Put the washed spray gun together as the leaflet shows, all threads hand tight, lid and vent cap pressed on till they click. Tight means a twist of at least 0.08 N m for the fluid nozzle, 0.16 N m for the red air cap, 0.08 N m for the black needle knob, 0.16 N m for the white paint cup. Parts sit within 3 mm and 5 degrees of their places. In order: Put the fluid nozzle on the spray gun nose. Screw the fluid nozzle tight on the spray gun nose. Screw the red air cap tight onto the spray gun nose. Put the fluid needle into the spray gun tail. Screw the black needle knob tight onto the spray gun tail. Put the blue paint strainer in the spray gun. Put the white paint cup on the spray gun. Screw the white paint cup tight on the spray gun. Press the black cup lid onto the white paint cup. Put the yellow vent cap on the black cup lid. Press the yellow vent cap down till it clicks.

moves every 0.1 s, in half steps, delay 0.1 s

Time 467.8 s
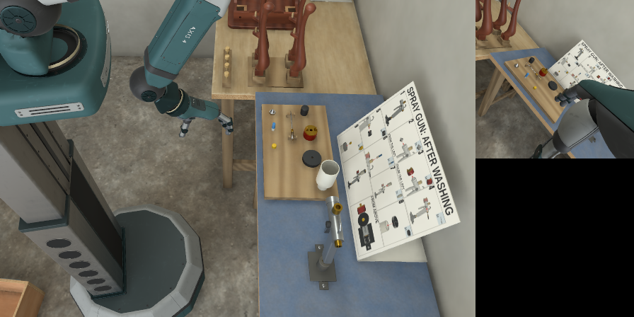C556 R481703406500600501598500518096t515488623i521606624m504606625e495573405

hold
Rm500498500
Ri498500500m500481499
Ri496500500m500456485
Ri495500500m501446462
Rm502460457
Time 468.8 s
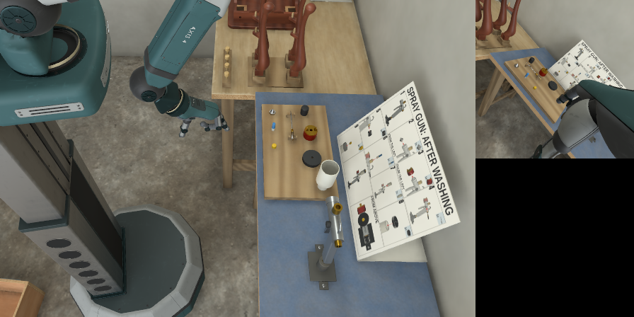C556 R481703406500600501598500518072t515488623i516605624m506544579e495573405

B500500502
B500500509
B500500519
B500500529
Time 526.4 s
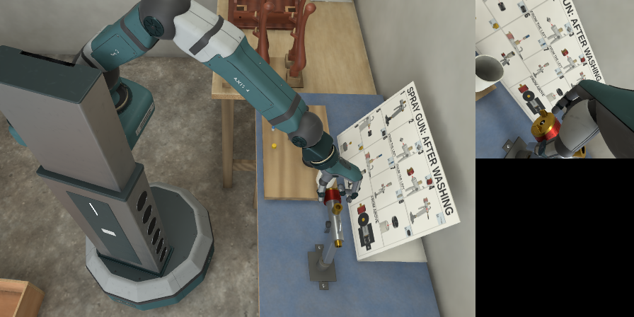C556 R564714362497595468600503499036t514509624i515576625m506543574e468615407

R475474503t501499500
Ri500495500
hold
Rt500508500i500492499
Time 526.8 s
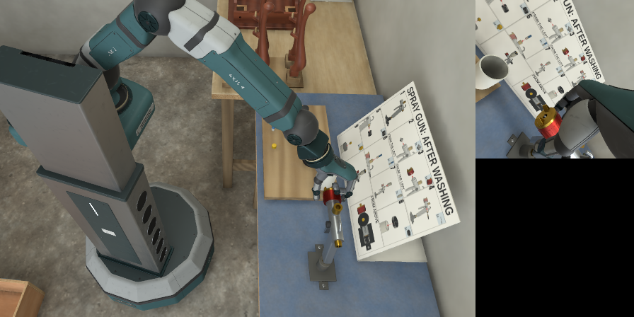C556 R561711362496595469600503498034t515509624i515573626m506543574e466613407

R497498501t501518498i502485496m500500497
Rt502526496i503477493
Rt501522495i503475492m500500497
Rt501523494i503473491m500500497
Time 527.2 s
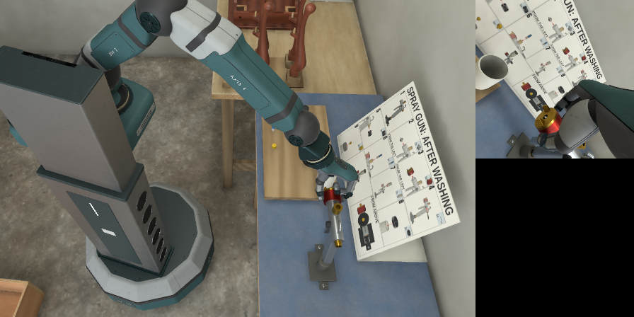C556 R561712362496595469600503498022t516520624i516569625m506543571e466613407

Rm500500497
Rt502522495m500500497
Rm500500497
hold
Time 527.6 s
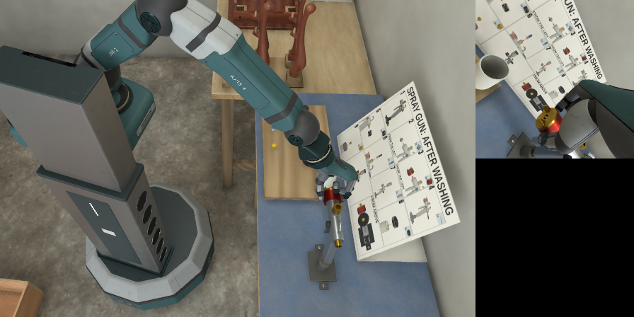C556 R561712363496595469600503498021t515520624i514570625m506543567e466613407

R497496501498500496500m500500497
R496496500493500484500
R493498500488502470500
R491498504483502458500m500501499
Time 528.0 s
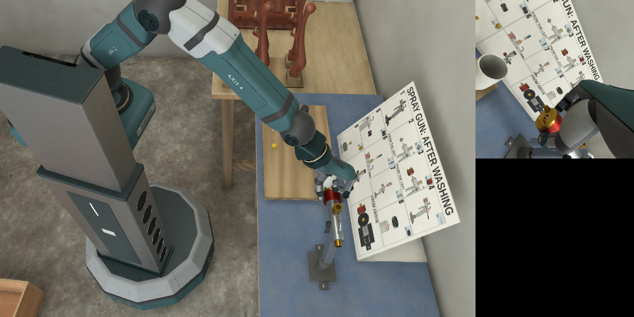C556 R561712362503594466600497498021t515520624i514569625m506543564e466612407

R489502503483504450500
R489502503483504446500
R490504501485506447500
R490504501488506446500
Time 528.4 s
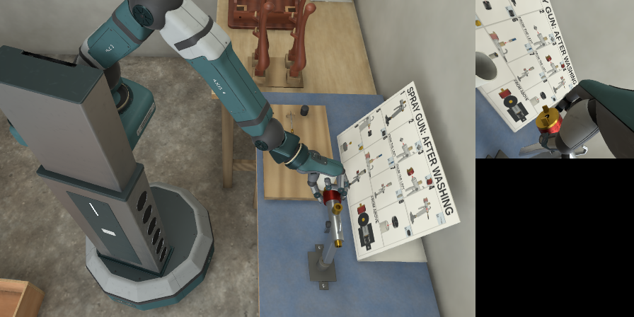C556 R561712363532583455593463498021t513521623i514570625m506544563e464610408

R492504502492506444500
R493504500493504442500
R487500502494504443500
R486500501497502447500
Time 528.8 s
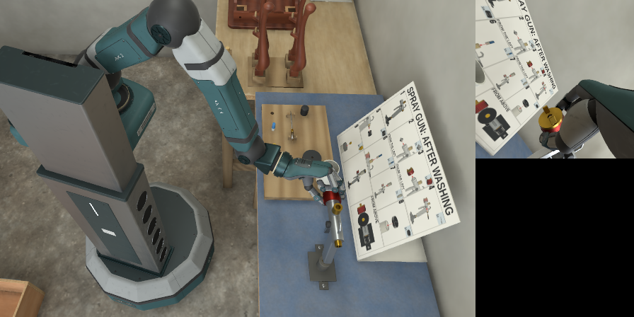C556 R561713363558564449573432498019t513522623i515569625m506544563e470617405

R484498500498500452500
R483494501498500468500
hold
hold
